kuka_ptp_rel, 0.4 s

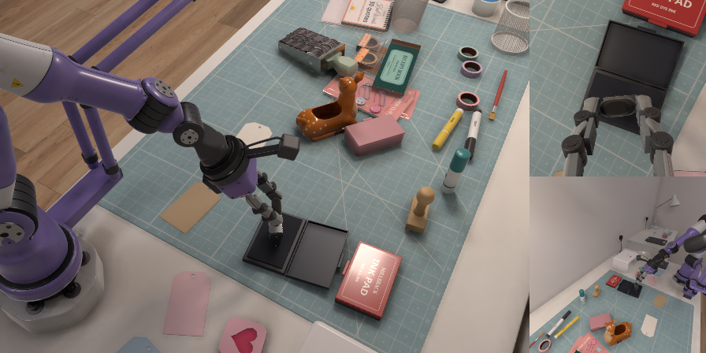R joints -51 4 129 8 16 17, 246 242 104, 43 30 -85, 50 -86 -5, 31. Camera 460 -148 715, -32 55 -77, 86 51 0

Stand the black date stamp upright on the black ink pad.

PTP_REL {A1 0.11, A2 0.21, A3 -0.30, A4 -0.14, A5 0.34, A6 -0.09}
GRIP(53.9)
